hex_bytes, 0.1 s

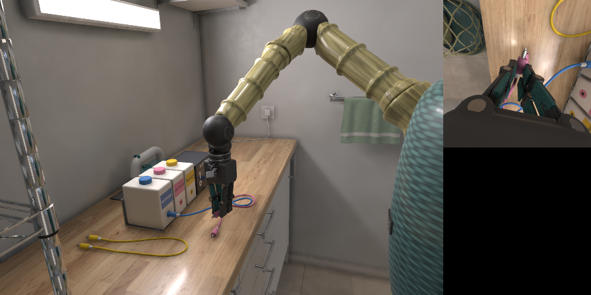R -19 415 773, 0 100 0, -81 0 59, 14. Base. Camera 502, -1 29 96, 100 5 0

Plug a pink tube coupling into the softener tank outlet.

8638407FA7FA7FB9A9FF4800800800
